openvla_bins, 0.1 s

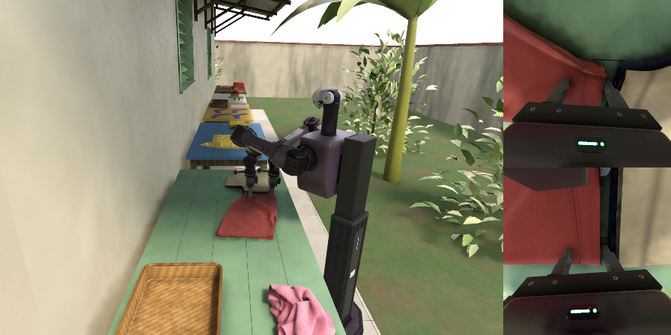R 115 164 1873, -10 96 27, 0 -27 96, 56. L -8 163 1866, 0 96 28, 0 -28 96, 68. Base. Camera 1625, 3 -94 -35

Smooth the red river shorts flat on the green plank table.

127 129 128 128 128 128 130 128 129 129 128 128 128 158 128 128 128
